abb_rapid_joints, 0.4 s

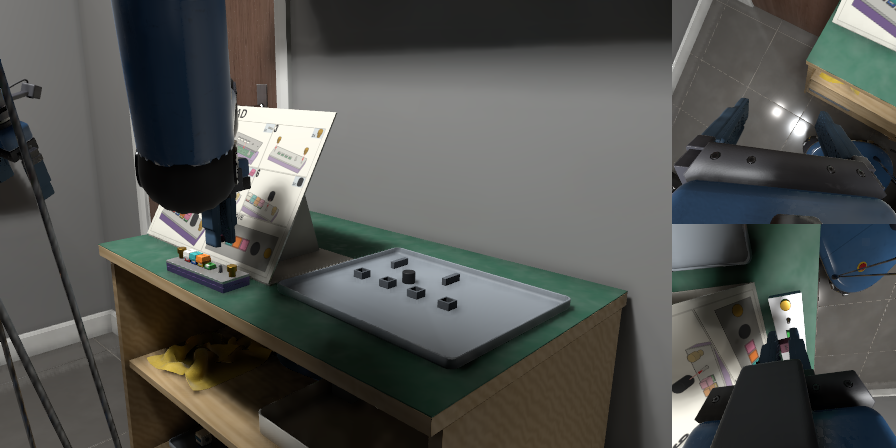R joints -27 12 96 0 -106 140, 464 -24 77, 2 0 -100, -92 39 -2, 17. L joints 20 -8 127 0 -91 150, 446 350 147, 44 16 -88, -12 -96 -24, 94. Torso joints 705. Camera -311 -495 329, 91 32 -25, 33 -94 0
T_ROB_R: MoveAbsJ [-26.7,11.5,96.0,-0.5,-106.1,139.8], vmax, fine, tool0;
T_ROB_R: g_MoveTo 17.4;
T_ROB_L: MoveAbsJ [20.2,-7.9,126.7,0.1,-90.7,149.8], vmax, fine, tool0;
T_ROB_L: g_MoveTo 94.0;
Set_torso [705.0];

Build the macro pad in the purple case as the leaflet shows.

T_ROB_R: MoveAbsJ [-28.4,13.2,91.3,-0.2,-104.5,142.1], vmax, fine, tool0;
T_ROB_R: g_MoveTo 0.4;
T_ROB_L: MoveAbsJ [20.3,-7.8,126.5,0.2,-90.7,149.7], vmax, fine, tool0;
